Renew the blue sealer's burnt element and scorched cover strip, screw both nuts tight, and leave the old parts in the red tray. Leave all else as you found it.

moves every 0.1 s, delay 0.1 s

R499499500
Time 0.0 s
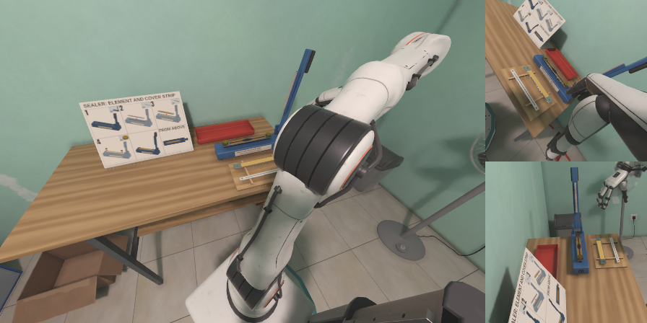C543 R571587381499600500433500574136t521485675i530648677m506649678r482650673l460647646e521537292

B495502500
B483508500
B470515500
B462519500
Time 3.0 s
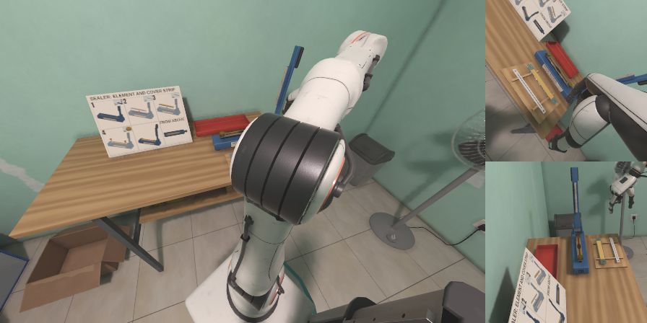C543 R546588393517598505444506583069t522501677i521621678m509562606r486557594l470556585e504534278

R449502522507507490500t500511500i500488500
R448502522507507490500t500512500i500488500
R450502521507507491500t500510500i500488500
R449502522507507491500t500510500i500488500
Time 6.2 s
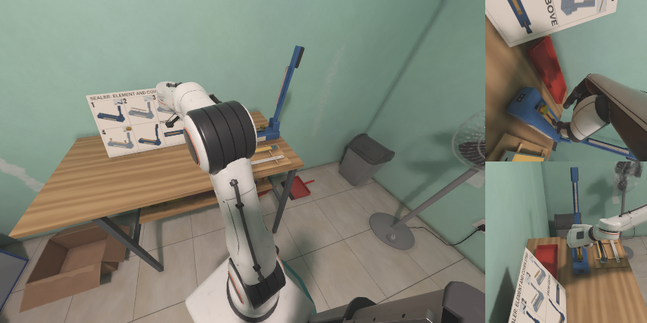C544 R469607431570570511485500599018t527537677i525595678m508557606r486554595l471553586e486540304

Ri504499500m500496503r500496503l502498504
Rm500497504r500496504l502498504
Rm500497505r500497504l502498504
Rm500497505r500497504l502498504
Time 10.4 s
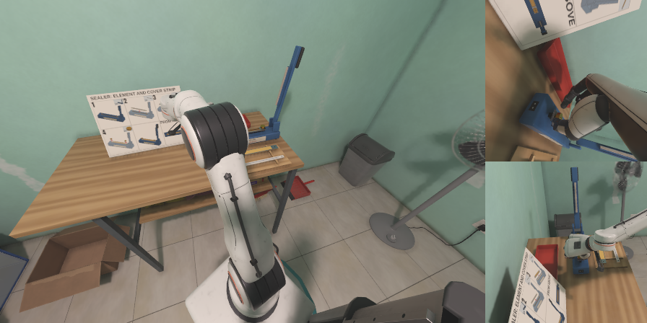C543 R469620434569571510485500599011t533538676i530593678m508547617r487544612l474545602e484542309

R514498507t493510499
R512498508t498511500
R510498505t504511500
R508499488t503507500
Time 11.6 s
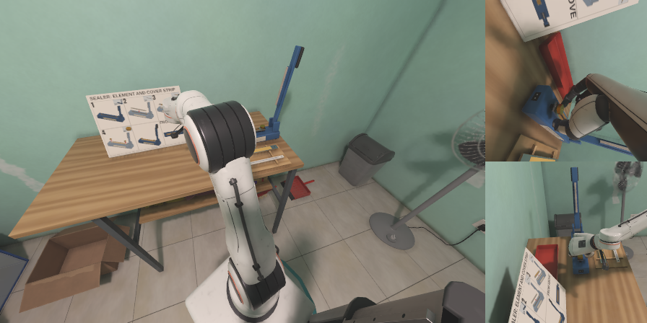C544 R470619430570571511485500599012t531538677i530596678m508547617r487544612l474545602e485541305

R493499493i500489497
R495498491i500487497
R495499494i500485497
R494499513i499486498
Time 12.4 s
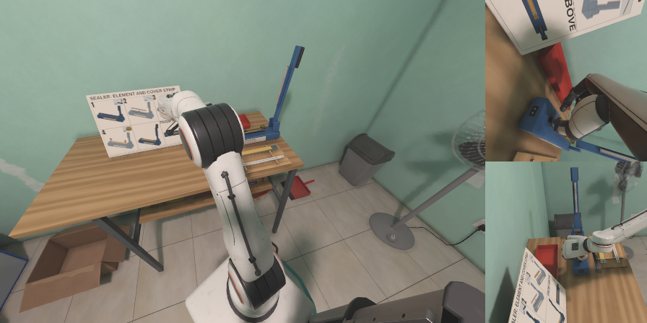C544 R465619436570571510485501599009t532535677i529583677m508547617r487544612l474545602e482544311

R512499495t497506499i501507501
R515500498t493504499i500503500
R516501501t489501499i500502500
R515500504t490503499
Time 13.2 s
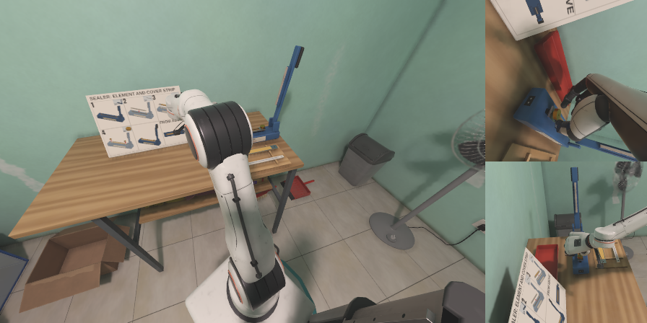C544 R472619434570571511485500599008t525541676i530593678m508547617r487544612l474545602e485542307

R499499496t503502500
Rt502496501
Rt502492502
R502499498t503489502
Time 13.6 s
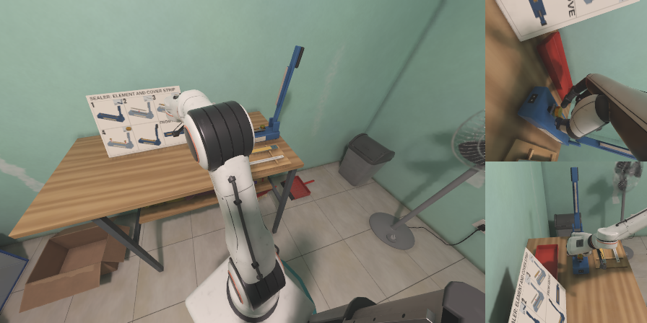C544 R472619433570571511485500599007t528542677i530593678m508547617r487544612l474545602e485541307

R508499491t503496500
R513499486t502501499
R506499491t501504499
R496499499t500502500
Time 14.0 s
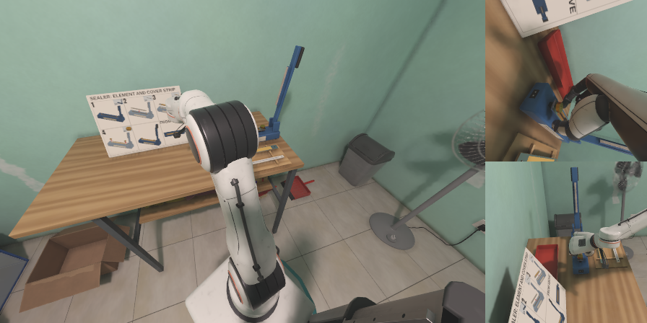C543 R475619429570571511485500599013t531536677i530594678m508547617r487544612l474545602e487540303

R490500502i500499500
R490499500
R490499498i500496499
R491499497i500493498
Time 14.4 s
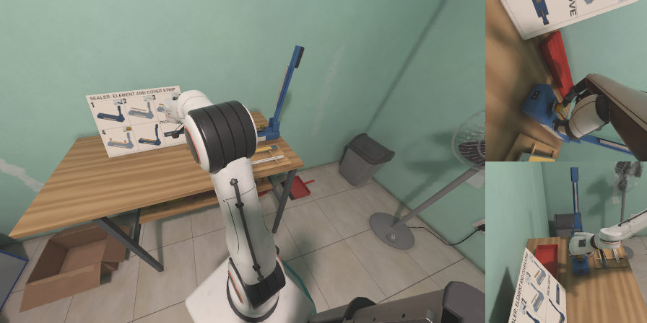C544 R471619430570571511485500599013t531538677i530596679m508547617r487544612l474545602e485541305

R492499495i500490497
R493499493i499488496
R494499491i499486496
R495499494i499484496
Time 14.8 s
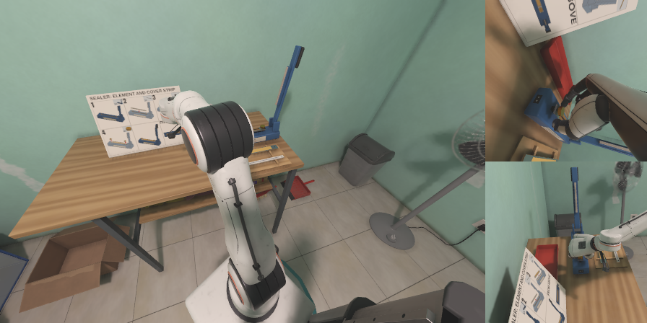C544 R468619428570571511484500599012t531538677i530596678m508547617r487544612l474545602e485541304

R494499513i499483496
R494500531i499485497
R499501524i500499501
R505499504i501510503
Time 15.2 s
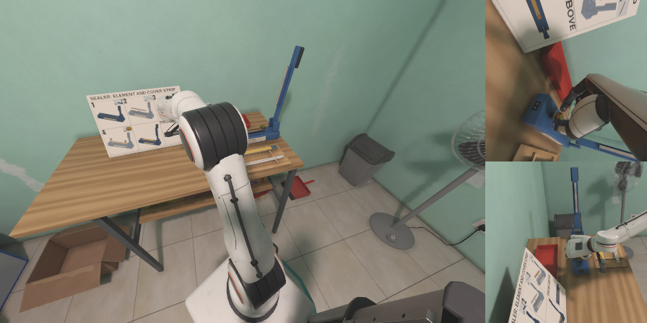C544 R465619436570571510485501599006t531536678i529579675m508547617r487544612l474545602e481544311

R510498495t499505499i501512503
R512499495t496506498i500509502
R513500498t493506498i500505501
R514499501t491506498
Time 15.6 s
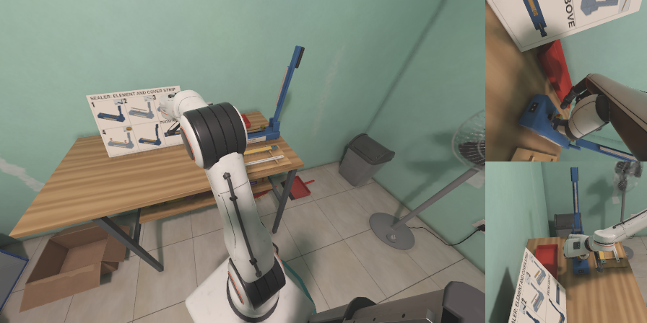C543 R468619434570571510485500599011t532537677i530592678m508547617r487544612l474545602e483543309

R514499504t492508498
R513498506t496510499
R512498508t502512499
R510498505t504511499
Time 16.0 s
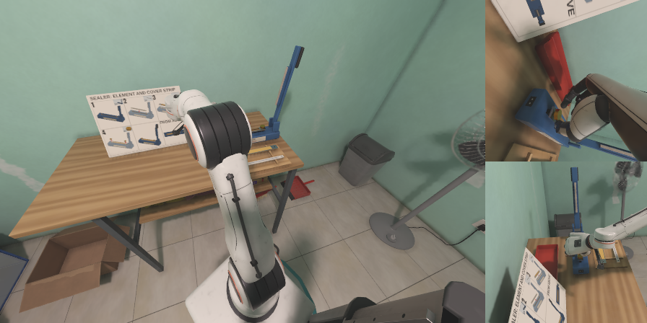C543 R473619436570571510485500599008t525541677i530593678m508547617r487544612l474545602e485542309

R508499487
R504499472t503501501
R498498478t505492502
R493498494t503491501
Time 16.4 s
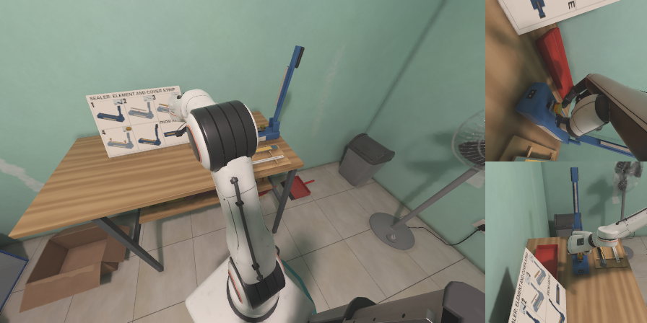C543 R475619430570571511484500599003t529546677i530593678m508547617r487544612l474545602e488539303

R490500502t501494500
R490500501i500498499
R491499498i500497498
R492498496i500494497
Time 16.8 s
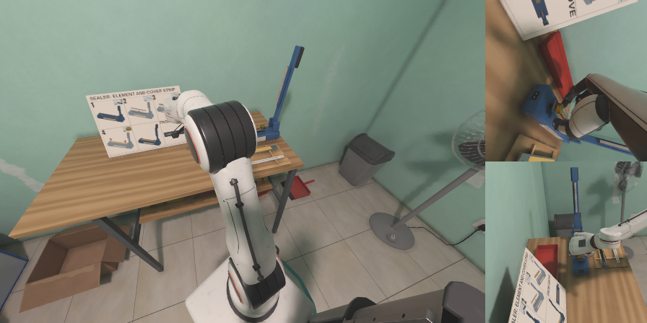C544 R471619430570571511485500599011t531539677i530596679m508547617r487544612l474545602e486541305

R493498495i500492497
R493498493i500489498
R494499491i500487498
R495499494i499488499
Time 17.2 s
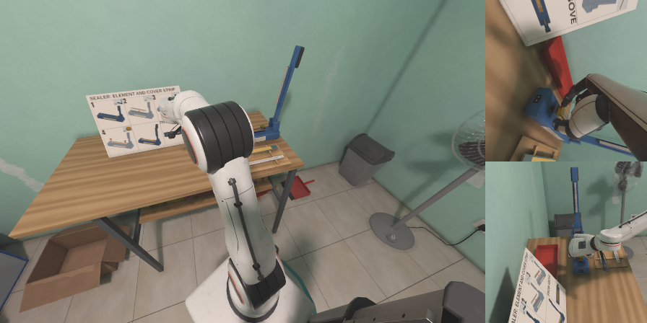C544 R468619428570571511485500599012t531539677i531596678m508547617r487544612l474545602e485540304

R494499514i498488499
R494500531i498488498
R499501524i499498500
R505499504i501507501
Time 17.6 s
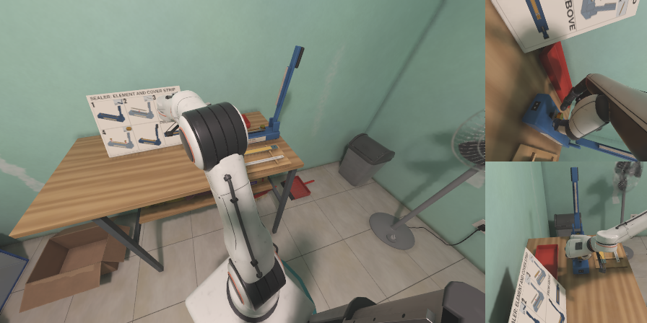C544 R465619436570571510485501599007t532537677i529583677m508547617r487544612l474545602e481544311

R510497495t498503499i501509501
R512499495t496503500i501507501
R513499498t492502500i500503500
R514499501t490503500
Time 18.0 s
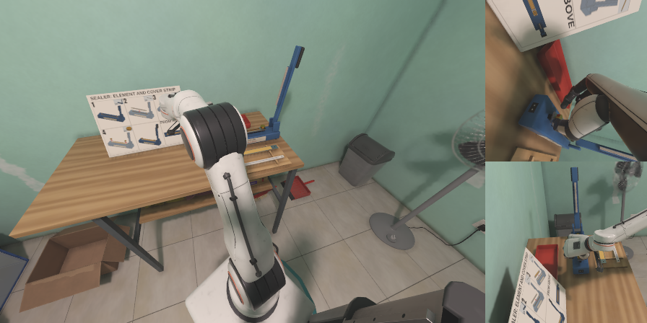C543 R467619434570571510485500599012t533537677i530592678m508547617r487544612l474545602e483543309

R514499503t492506499
R512498504t497509498
R506498498t504511497
R500499490t504511497
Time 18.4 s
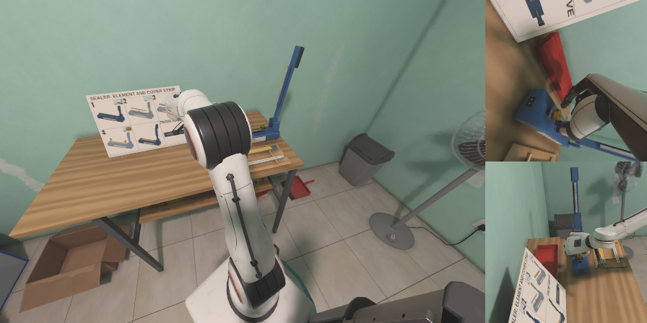C544 R472619435570571510485500599009t524539677i530593678m508547617r487544612l474545602e485542308

R498499491t504508498
R498498496t503502500
Rt502496502
Rt501490503
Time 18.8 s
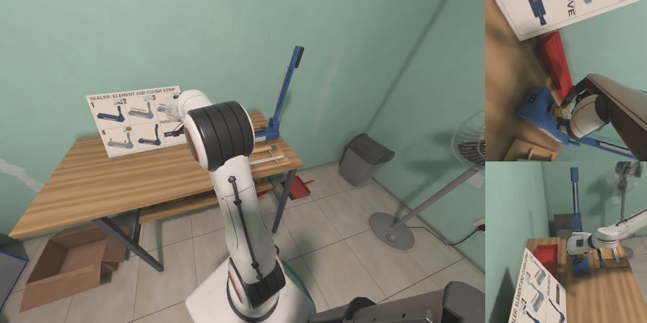C543 R472619433570571511485500599005t526544676i530593678m508547617r487544612l474545602e485541307

Rt503492502
Rt504498500
R501499499
hold
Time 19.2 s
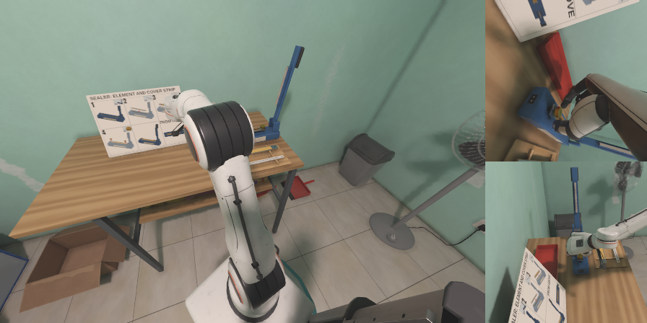C544 R471619433570571511485500599011t531538677i530593678m508547617r487544612l474545602e485541307

hold
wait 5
R508499491
R514499485
R508499490
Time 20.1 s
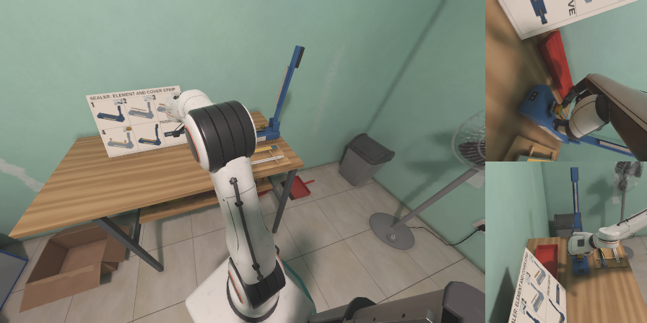C544 R474619430570571511485500599011t531538677i530593678m508547617r487544612l474545602e487540303

R496499499
R490500502
R490500500i501499500
R490499498i501498500
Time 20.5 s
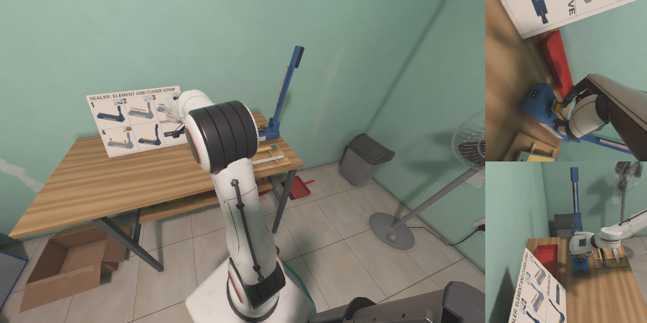C544 R471619430570571511485500599012t531538677i530596679m508547617r487544612l474545602e486540304

R491499497i502495500
R492499495i501492499
R493499493i500488497
R494500491i498486496
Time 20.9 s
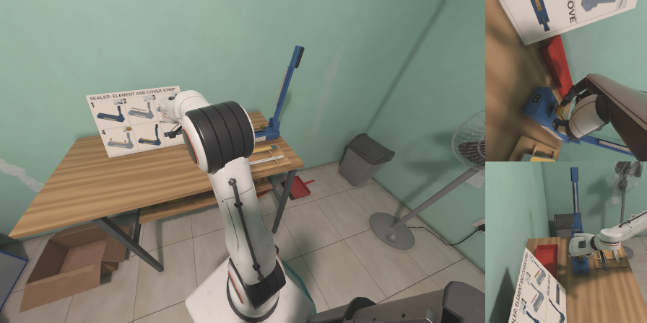C544 R468619429570571511485500599013t531538677i532597679m508547617r487544612l474545602e485541304

R495500494i497486496
R494500513i496485495
R493500531i497485495
R498501523i499496499
